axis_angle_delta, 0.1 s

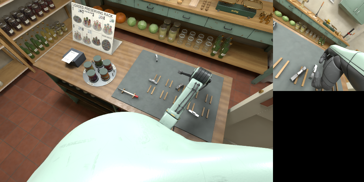R 443 -505 82, 2 -1 -100, 59 -81 2, 20, tips 22 29 129, 23 84 130, 8 53 90, -13 48 80. Head -17 60. Camera 94 -20 796, 48 -14 -87, -29 -96 0

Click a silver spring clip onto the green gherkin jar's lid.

position: -0.9 -1.9 -1.0; rotation: -0.13 0.04 -0.99 3.0; gripper: 2.0; thumb: 0.0 0.0 0.0; index: 0.0 0.0 0.0; middle: -0.1 0.0 0.0; ring: 0.0 0.1 0.0
